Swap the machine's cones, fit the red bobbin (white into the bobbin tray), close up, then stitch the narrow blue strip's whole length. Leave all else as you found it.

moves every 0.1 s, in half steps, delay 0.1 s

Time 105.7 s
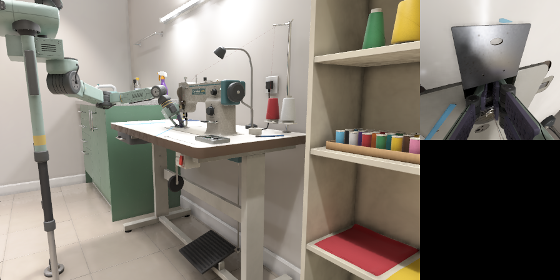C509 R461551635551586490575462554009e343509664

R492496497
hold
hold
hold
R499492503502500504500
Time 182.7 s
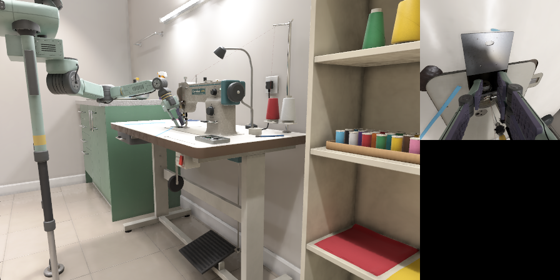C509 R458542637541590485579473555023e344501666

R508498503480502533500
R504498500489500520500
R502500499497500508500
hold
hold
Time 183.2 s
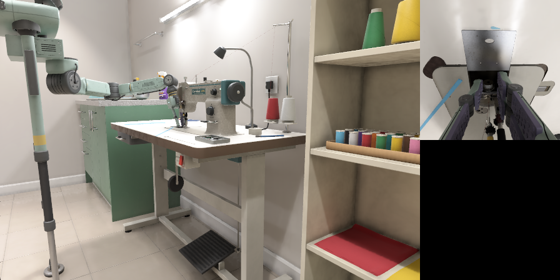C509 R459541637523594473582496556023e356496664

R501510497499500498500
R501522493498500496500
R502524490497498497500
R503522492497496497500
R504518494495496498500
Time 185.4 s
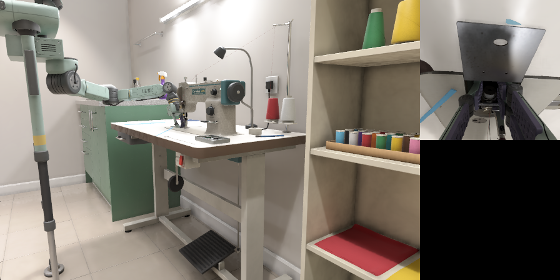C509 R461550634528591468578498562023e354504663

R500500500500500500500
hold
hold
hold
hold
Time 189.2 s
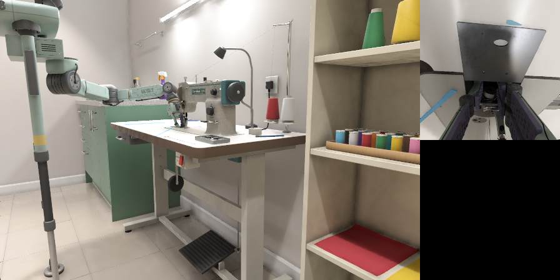C509 R461550634528590468578498562022e354504663

R500500500502502499500
R500502500503504497500
R501502502502504495500
R503502501502504495500
R503504501504506494500
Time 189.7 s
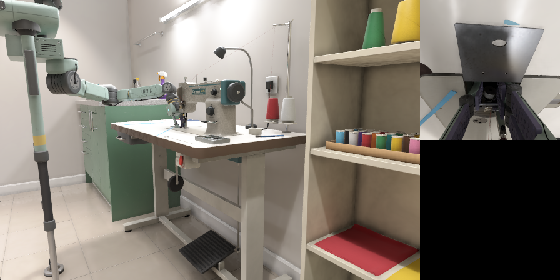C509 R461550634530590468579495560022e353504663

R502504499505506491500
R502504499
hold
hold
hold
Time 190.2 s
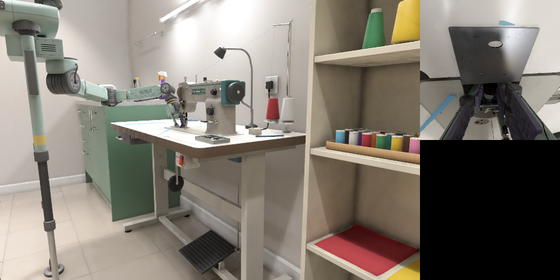C509 R461550634533590470581490558022e352505664

R502502499497498503500
R502500499494498507500
R499500498495496509500
R499500498494496507500
R499500498495498504500
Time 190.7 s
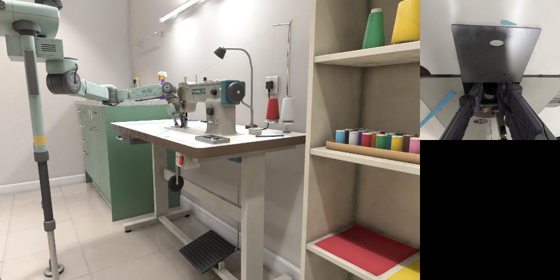C509 R461550634529590469580495560022e353504663

R499500498
R497500497
hold
hold
hold
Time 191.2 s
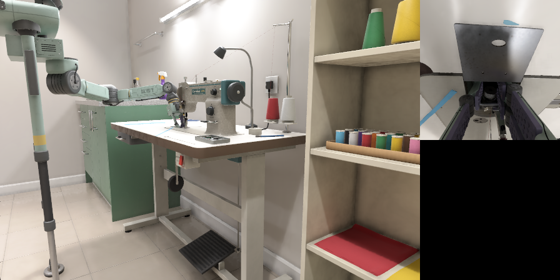C509 R461550634528590468580497560022e354504663

hold
R497500497497502503500
R497502497496504506500
hold
hold
R497502497
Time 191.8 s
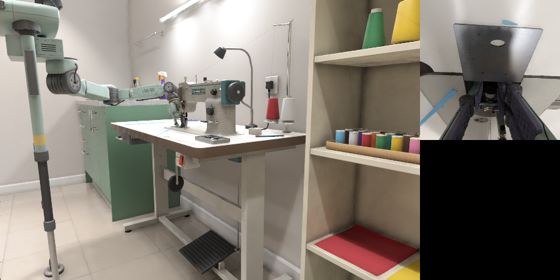C509 R461550634526590466580499559022e355504663

R497500497
R495498498501502502500
hold
R496498500500502500500
hold
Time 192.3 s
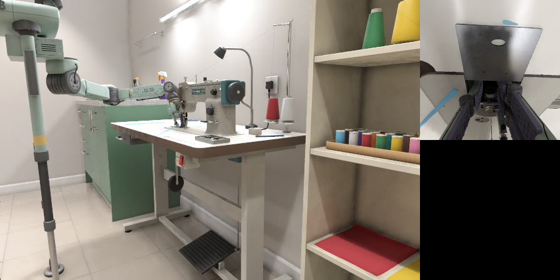C509 R460550634526591466581499559022e355503663

R501500502
R505502502
R506502504
hold
hold
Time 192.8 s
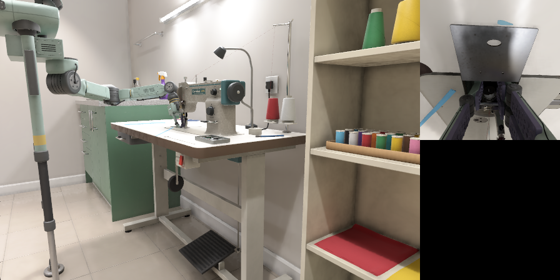C509 R461550634525591466581499558022e356503663

hold
R496488506
R495478509502500499488
R495482509509500491500
R498494505517500484500
R499500503520500480500e466508507
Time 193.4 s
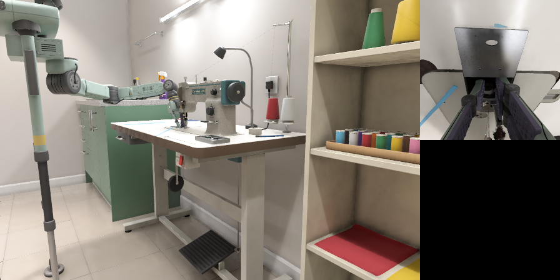C509 R460547636528591469581495558014e354501664

R498498501520498480500
R498498501521498478500
R500498500519500478500
R500498500512500488500
R500502500
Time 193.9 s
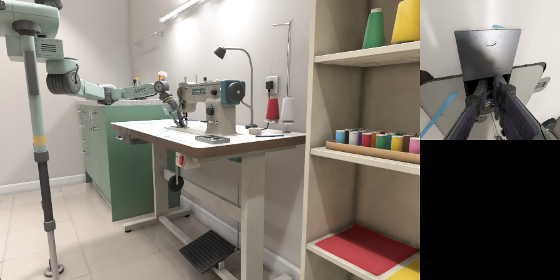C509 R460546636545588486577469555009e345503665

R504508498
R508514499
R508518499
R507516497
R503512497
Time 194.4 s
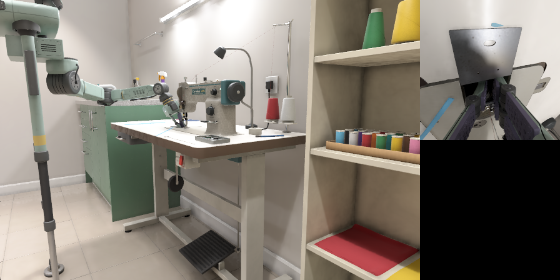C509 R461549636546588487577467555009e345504665

R501508497
R496506495
R493506494
R494504496
R496504495
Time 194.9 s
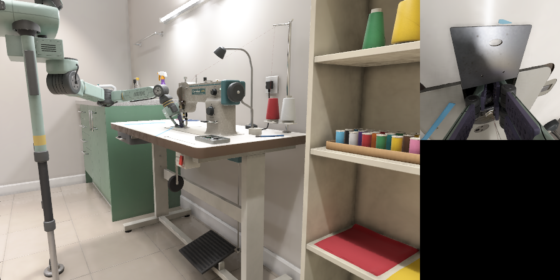C509 R461551635547587487577467555010e345505665

R496500495
R494496496
R491494495
R490492498
R498494501
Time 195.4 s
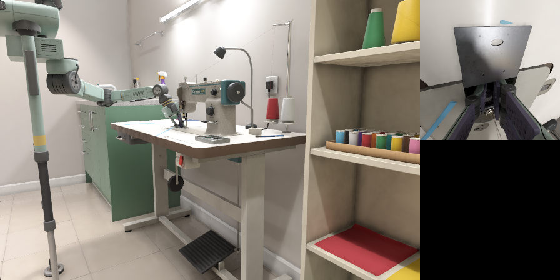C509 R461550635547587488576467556010e345505665

R506496504
R509500505500502500500
R506506504
R504508500
R501508497
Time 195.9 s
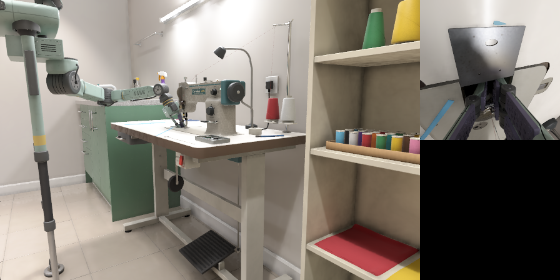C509 R461550635547587487577467555009e345505665

R496506495
R491504495
R494504496
R496504495
R496502495
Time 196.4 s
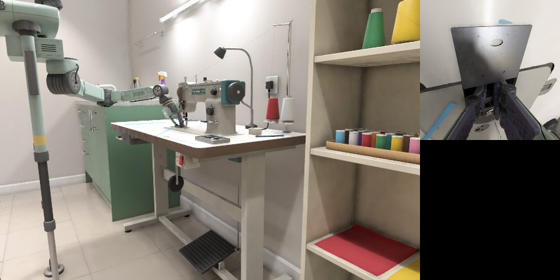C509 R461551635547587487577466555010e345505665

R494498496
R492494497
R490492498
R497494499
R506496504
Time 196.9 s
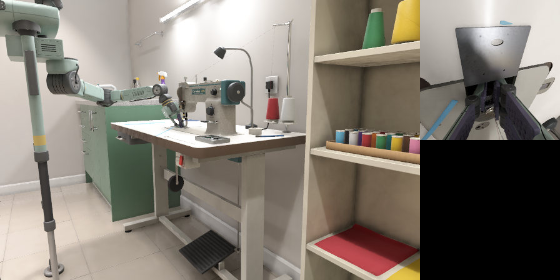C509 R460549635547587487576466555010e344505665

R510500507
R506506504
R503508501
R501508497
R496506495
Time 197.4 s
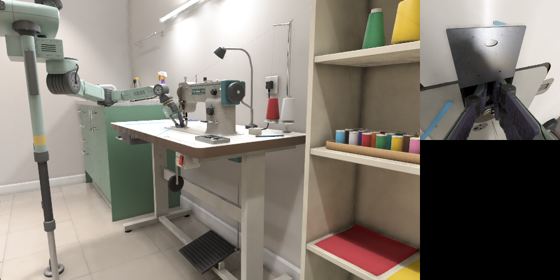C509 R462550635547587487577467555009e346505665

R493506494
R496504495
R496504495
R494500496
R494496496
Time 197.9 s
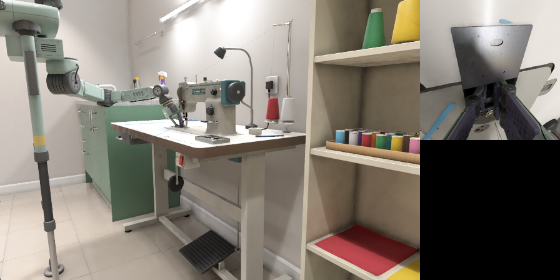C509 R461551635547587487577466555010e345505665

R491494495
R490492498
R497494499
R506496504
R510500507501500502500
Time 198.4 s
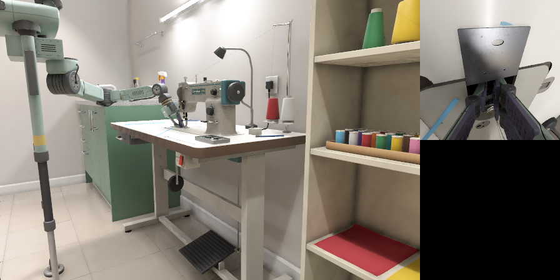C509 R460549635547587487577467555009e344505665

R506504504
R503508501503498501500
R499508498503498501500
R496506495
R494504496
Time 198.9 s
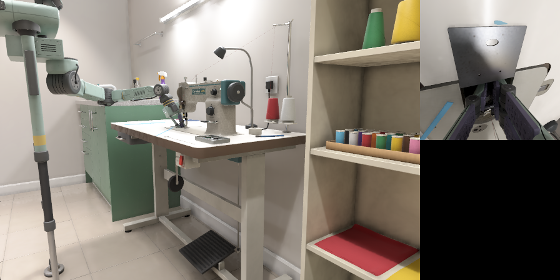C509 R462550635546588489577467555009e346504665

R494504496
R497504497498502501500
R498506496496502500500
hold
R501504497
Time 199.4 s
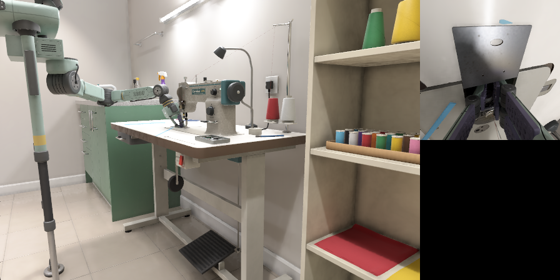C509 R461551635547588488576467555010e345505665

R502502499
R503500503500502500500
R506498504
hold
hold
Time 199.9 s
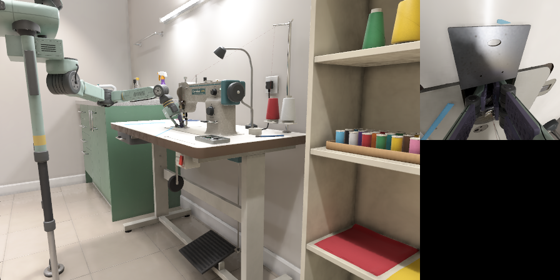C509 R462551635547587487577467555009e346505665

hold
R495488504
R490474507
R484464507
R483464506497500503513
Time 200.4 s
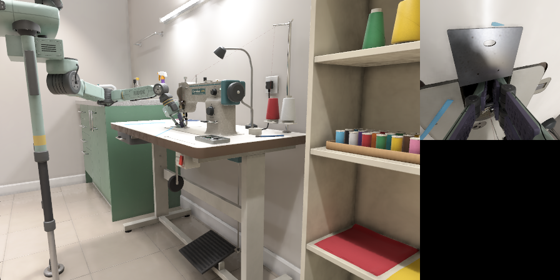C509 R461548636547587487577467555009e345504665

R487474506491502515500
R495484504485502526500
R503492503482502532500
R505494502483502532500
R504496500489500520500
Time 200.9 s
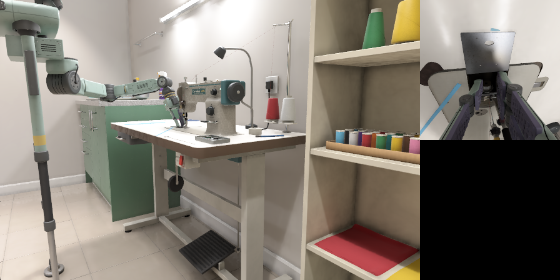C509 R459542637532592478581485556022e351498665

R502500499496500506500
hold
hold
R502514495499500498500
R502528490497500497500
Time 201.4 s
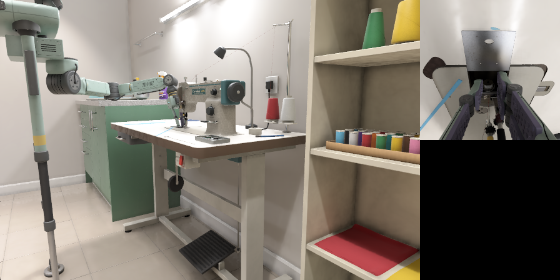C509 R459541637524593473582495556022e356496664

R504530489493498499500
R505524491490494498500
R503518492492494497500
R502514495492494497500
R503508497
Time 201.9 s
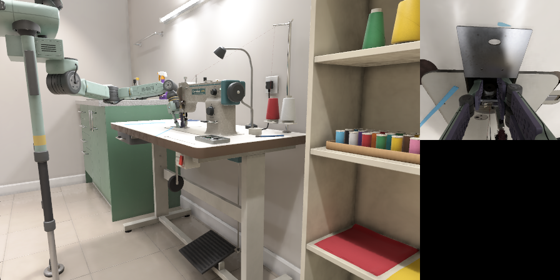C509 R460548635526591468581497559022e355502663

hold
hold
hold
R499502498
hold
R499504498
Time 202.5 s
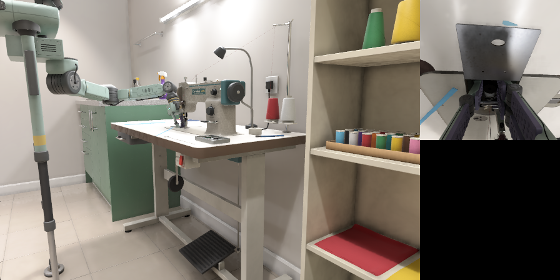C509 R460549634528590467580498560022e354503663

R500504500
R502504499498498501500
R502504499
hold
hold
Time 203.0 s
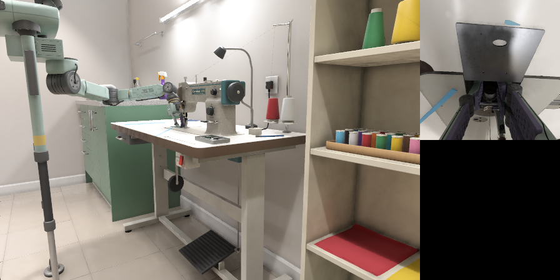C509 R461550634528590466579498561022e354504663

hold
R499504498
R501506497
hold
hold
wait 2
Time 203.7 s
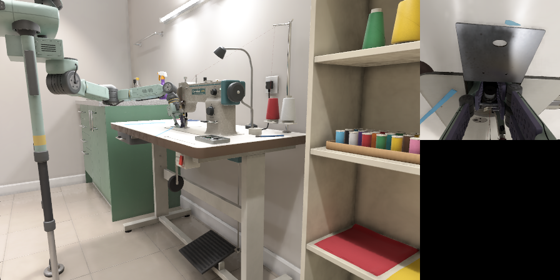C509 R461550634528590467579498561022e354504663

R501506497499500498491
hold
R501506497498502501500
hold
R500506496498500501500
hold
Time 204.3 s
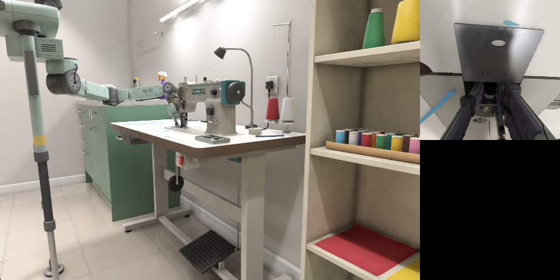C509 R461550634528590467579498561020e354504663

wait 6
R499504498
R499502498
R500500500500502500500
R500500500502502499500
hold
R498500501504500498500
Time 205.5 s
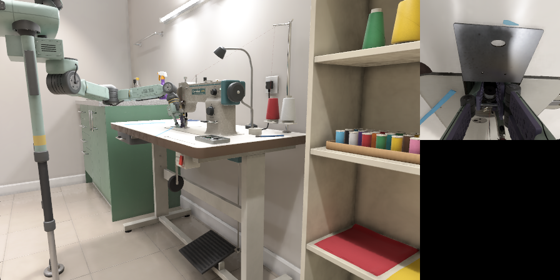C509 R461550634528590467579497561019e354504663

hold
hold
hold
R499500503501502502500
R499500503503502501500
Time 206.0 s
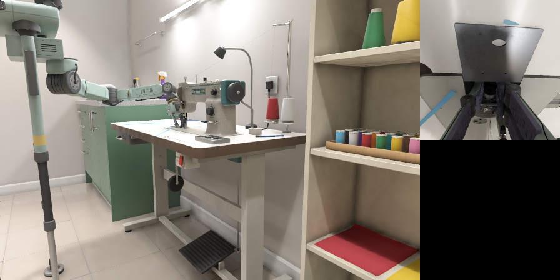C509 R461550634529591469580496560019e354503663

R499500503504502500500
hold
R499502503502500499500
hold
hold
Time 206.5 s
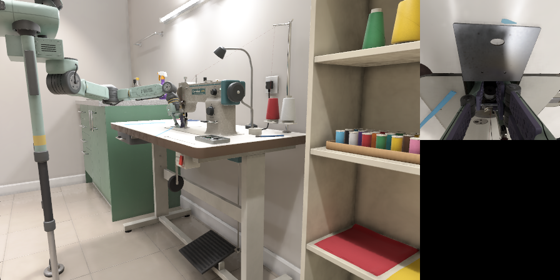C509 R461550634529591470580494559019e354503663

hold
R499500503
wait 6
R500500504
R500500504503500501500
hold
R497502503502500499500
hold
R497500503
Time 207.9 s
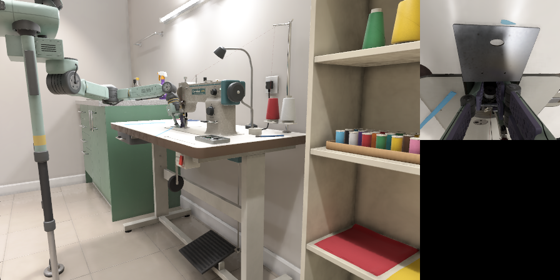C509 R461550634529591471580493559019e354503664

hold
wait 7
R499500503504502498500
R498500505507504497500
R498500505506504495500
R500500504506504493500
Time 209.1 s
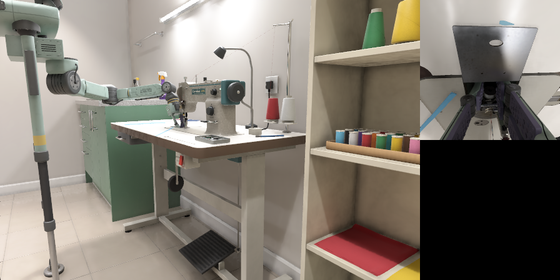C509 R461550634530591473581491558019e353502664

R500500504507502492500
R500500504507502492500
R500500504508502494500
R500500504511500495500
R500500504511500495500
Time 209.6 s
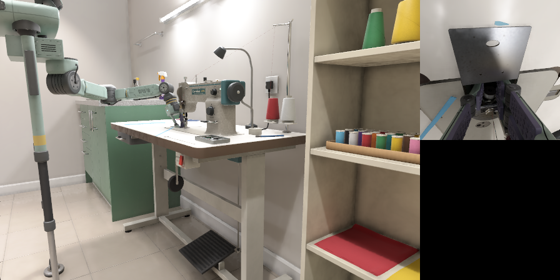C509 R461550635535591478582482554019e351502664

R499500503513500494500
R500498504517498494500
R497498503523496496500
R497498503525496498500
R497498503529494500500
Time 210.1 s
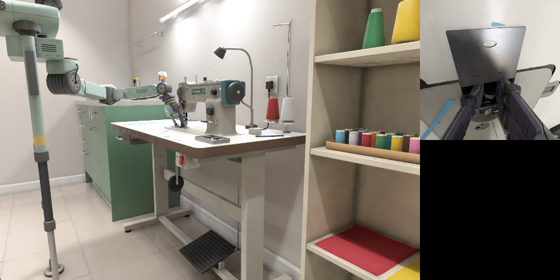C509 R461550635540590483580474554019e348502665

R496498502531494501500
R495498502534494502500
R495498502535494504504
hold
hold
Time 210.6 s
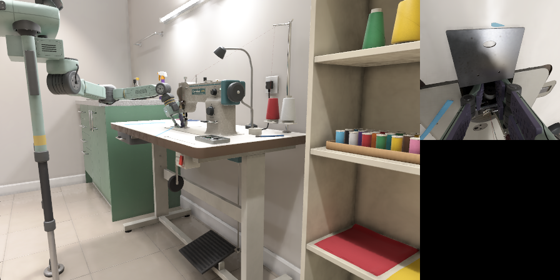C509 R461550636542589485579472555019e348502665

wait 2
R496498500527496501500
R496500500517498499500
R497500499510502498500
R499502498501504497500
R499502498500502496500
R500502500502500495500
